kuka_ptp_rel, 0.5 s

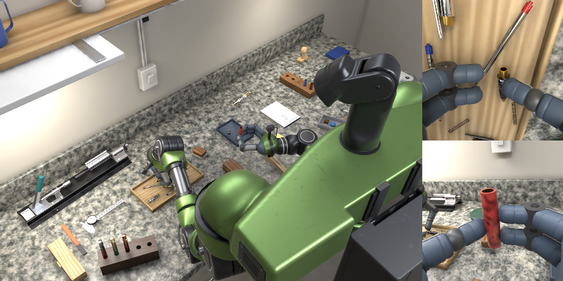R joints 21 1 99 90 -88 10, 609 -195 162, 89 46 0, 46 -89 0, 9, tips 0 -13 129, 12 13 130, -12 13 130. L joints -15 28 74 -17 -66 -153, 687 86 16, 0 0 -100, 99 17 0, 16, tips 0 17 129, 12 -16 131, -12 -16 131. Torso joints 683. Base. Camera -263 502 1206, 60 -40 -70, -56 -83 -1

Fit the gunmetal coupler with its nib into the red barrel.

R: GRIP(0.0)
L: PTP_REL {A1 0.01, A2 3.20, A3 -3.48, A4 -0.03, A5 0.27, A6 0.08}
L: GRIP(15.5)
